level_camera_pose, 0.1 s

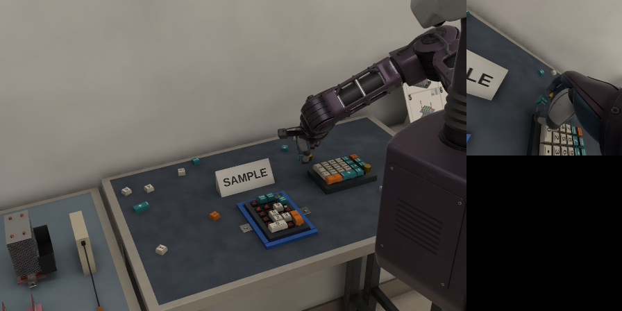R 136 716 1144, -1 100 4, -8 -4 100, 6, tips 15 25 90, 15 51 92, 5 36 57, -8 34 51, -18 33 46. Base. Camera 758, -2 52 85, 100 4 0
R534679536499600504492496600006t500500500i500500500m500500500r500500500l500500500 B500500500

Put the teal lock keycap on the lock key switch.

R524679522499600504481496598000t500502499i500497499
